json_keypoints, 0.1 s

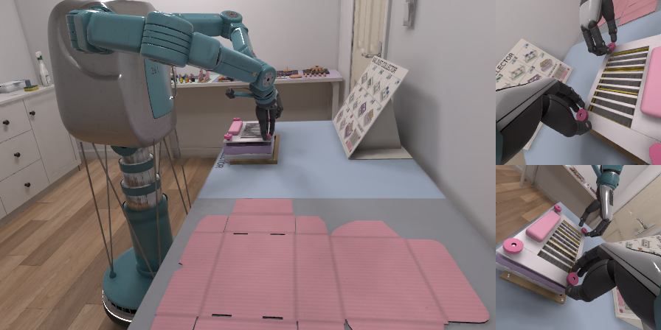R 489 -99 93, 0 0 -100, 20 98 0, 30, tips 15 25 125, 24 69 125, 6 69 125. L 483 99 94, -1 0 -100, -84 55 1, 29, tips 15 -25 125, 23 -69 125, 6 -69 125. Base. Camera 564 -1113 418, -13 91 -39, 99 11 -6
{"right": {"points": [489.6, -98.7, 213.5, 484.4, -123.6, 93.6, 494.3, -74.9, 93.4], "thumb": [15.0, 24.6, 124.7], "index": [24.0, 69.1, 125.2], "middle": [6.2, 69.3, 125.3]}, "left": {"points": [483.8, 98.9, 214.3, 462.1, 112.2, 94.5, 503.3, 85.4, 94.2], "thumb": [15.2, -24.8, 124.6], "index": [23.4, -69.0, 125.5], "middle": [6.1, -68.8, 124.9]}, "base": [0.0, 0.0, 0.000]}

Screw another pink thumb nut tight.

{"right": {"points": [489.0, -97.8, 213.3, 492.4, -122.9, 93.3, 484.7, -73.4, 93.2], "thumb": [14.9, 24.2, 124.8], "index": [23.9, 68.9, 125.2], "middle": [6.1, 69.4, 125.3]}, "left": {"points": [485.0, 98.7, 214.5, 460.2, 103.5, 94.6, 508.0, 93.1, 94.3], "thumb": [15.5, -25.5, 124.0], "index": [23.4, -69.1, 125.4], "middle": [6.1, -68.4, 124.8]}}
